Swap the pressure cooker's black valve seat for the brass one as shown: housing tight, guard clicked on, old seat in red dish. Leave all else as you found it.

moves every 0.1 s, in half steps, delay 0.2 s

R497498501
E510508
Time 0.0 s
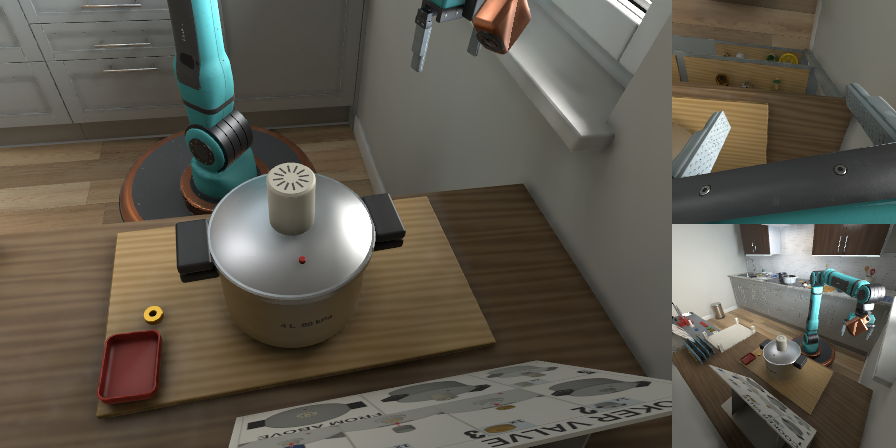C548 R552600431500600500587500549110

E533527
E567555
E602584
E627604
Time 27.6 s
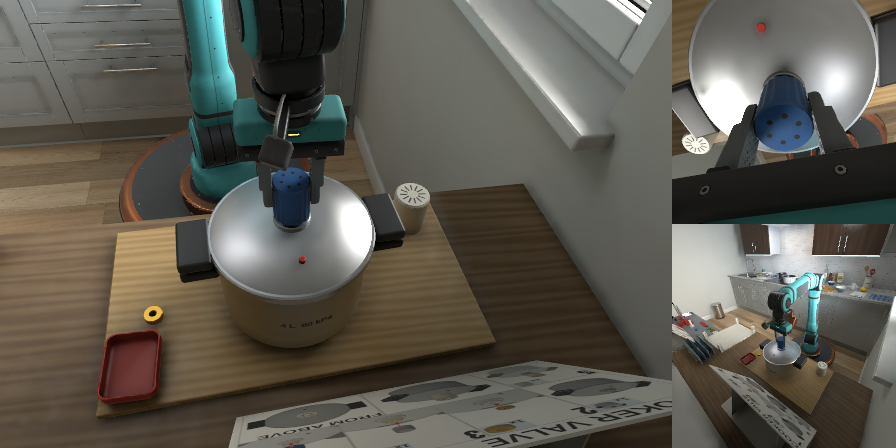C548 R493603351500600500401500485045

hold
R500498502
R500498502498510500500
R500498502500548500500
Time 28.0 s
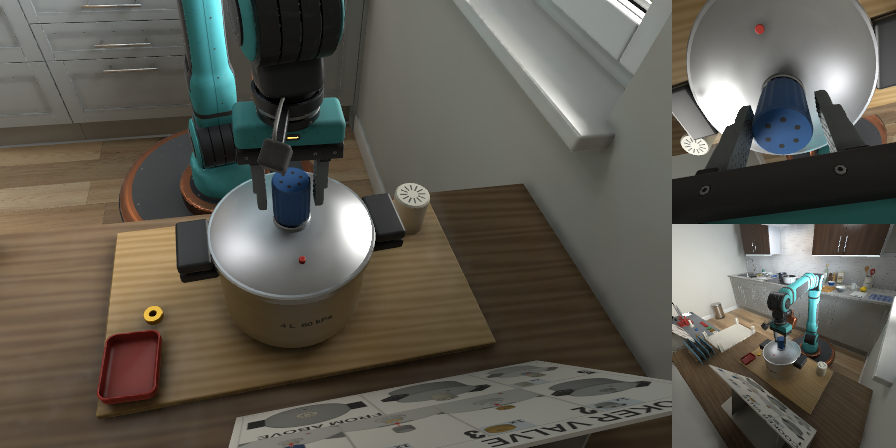C548 R492604350500600500401500485057

R500498502500592500500
R500496502500630500500
R500498502500648500500
R500498502500656500500
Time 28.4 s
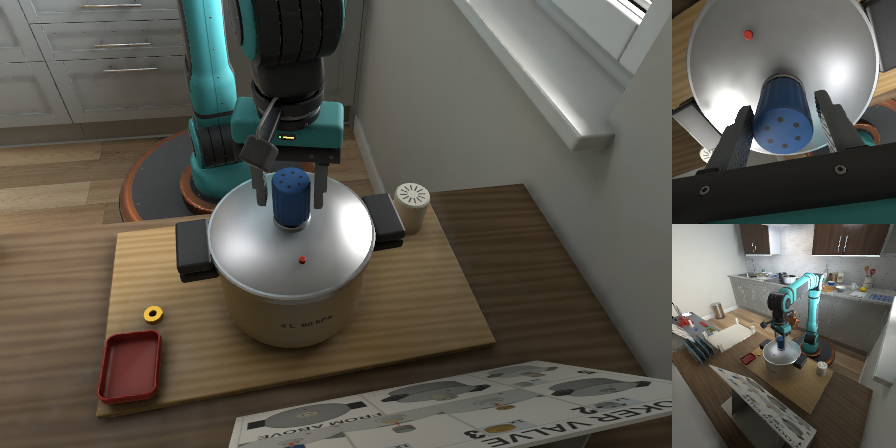C548 R493604350500600500404500529057

R499498503500658500500
R499498503499660498500
R500496503499660499500
R499496502498658499500
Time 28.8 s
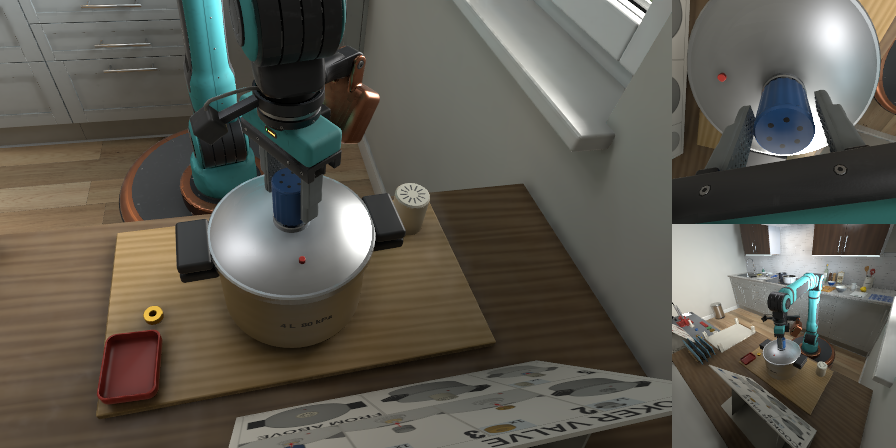C548 R493604350500600500457500590057

R499496502500658500500
R500498502500658500500
R500498502500660500500
R499498502500660500500
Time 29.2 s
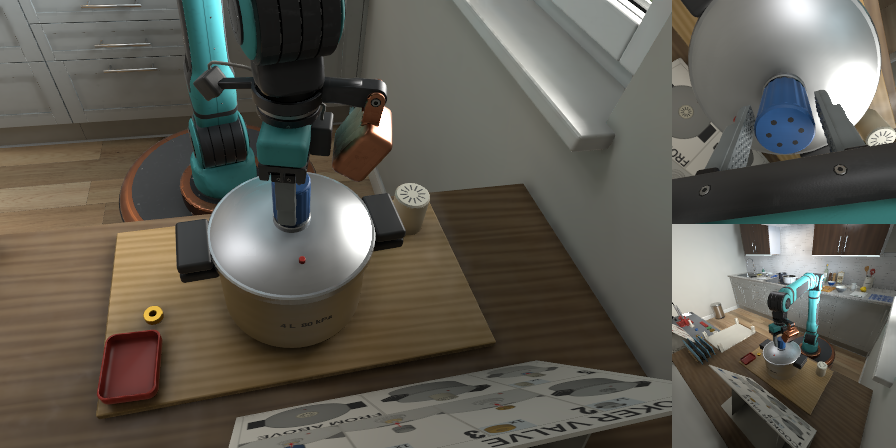C548 R493604350500600500528500596057

R499498503500658500500
R500498503500658500500
R500498503500658500500
R501498503500660500500
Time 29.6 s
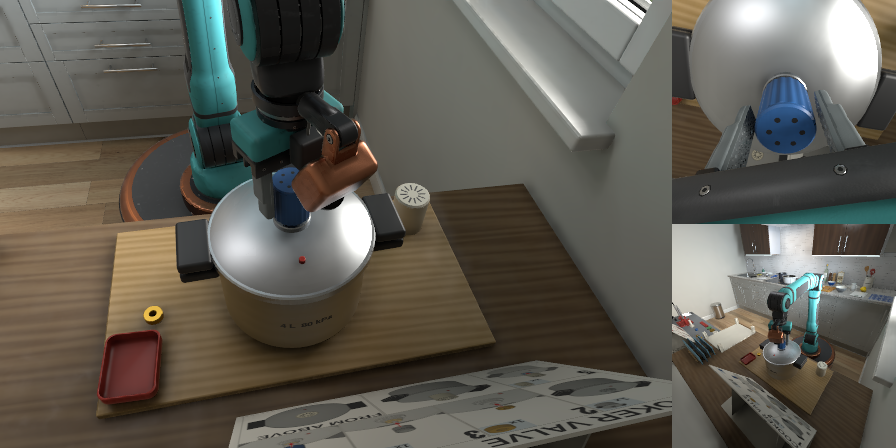C548 R492604350500600501594500534057

R500498502500660500500
R500498502500658500500
R498496502500658500500
R499496503500658500500
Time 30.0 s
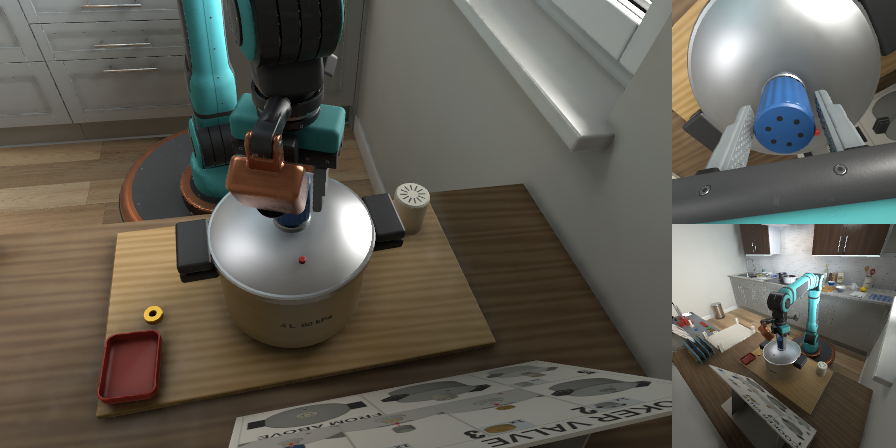C548 R493604350501600500593500462057

R499496503500660500500
R500498503500660500500
R501498503502658501500
R499498502502658501500
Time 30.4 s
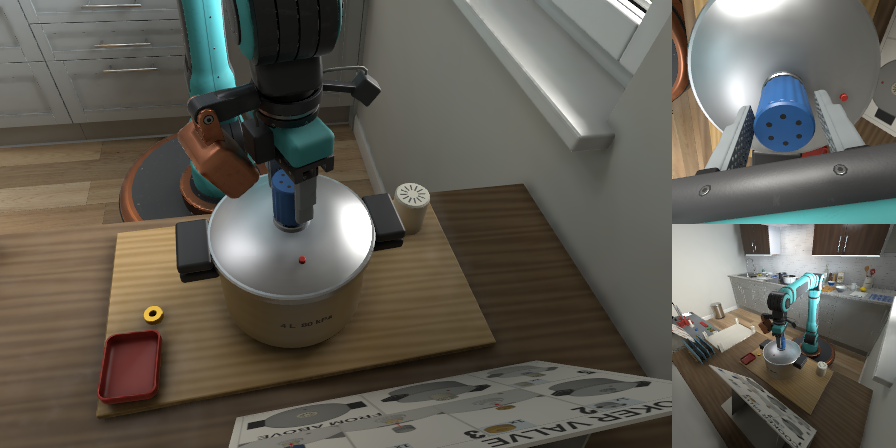C548 R492604351501600500524500403057

R500498502500658500500
R500498502500660500500
R501498502500652500500
R499498503500612500500
